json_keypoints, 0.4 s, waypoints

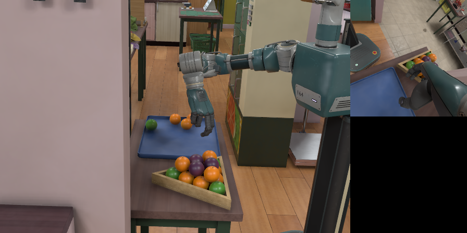R 456 -84 887, 4 -25 -97, -17 95 -26, 54, tips 15 12 125, 24 81 126, 7 81 126, -10 40 66, -22 39 60. Camera 973 1044 1419, -33 -87 -37, -94 34 3
{"arm": {"points": [451.0, -53.5, 1003.0, 462.1, -119.5, 896.6, 449.7, -48.7, 877.5], "thumb": [15.1, 11.9, 124.6], "index": [24.2, 81.4, 125.7], "middle": [6.6, 81.1, 125.6], "ring": [-10.0, 40.0, 66.1], "little": [-21.6, 39.1, 59.6]}}

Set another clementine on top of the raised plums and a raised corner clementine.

{"arm": {"points": [420.3, -197.5, 991.0, 430.1, -260.7, 882.8, 417.4, -189.4, 865.6], "thumb": [15.2, 12.0, 124.6], "index": [24.2, 80.8, 125.7], "middle": [6.5, 81.2, 125.6], "ring": [-10.0, 40.1, 65.9], "little": [-21.1, 39.2, 59.1]}}
